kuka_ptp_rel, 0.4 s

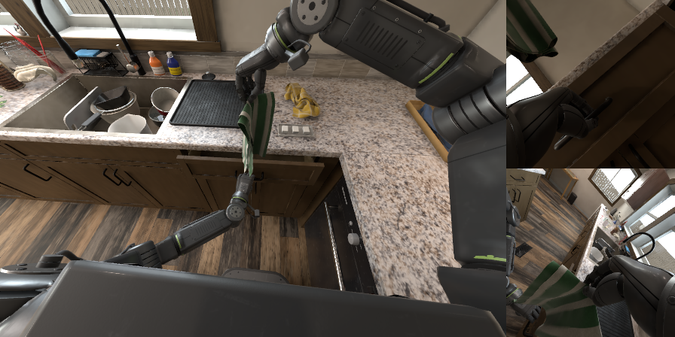R joints 100 23 -79 91 106 -65 -14, 501 52 1187, 5 4 -100, 15 99 5, 0, tips 15 40 102, 20 50 106, 4 47 105, -10 42 102, -23 44 92. L joints 11 22 -56 86 106 41 -76, 521 53 784, 71 -12 -70, -69 10 -72, 0, tips 14 -39 102, 18 -45 104, 4 -41 102, -11 -42 102, -23 -46 92. Torso joints 763. Base. Head 6 54. Camera 130 8 1422, 58 6 -82, 10 -100 0

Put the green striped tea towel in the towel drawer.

L: PTP_REL {A1 -0.90, A2 0.35, A3 -0.15, A4 1.08, A5 -0.29, A6 0.58, A7 -0.26}
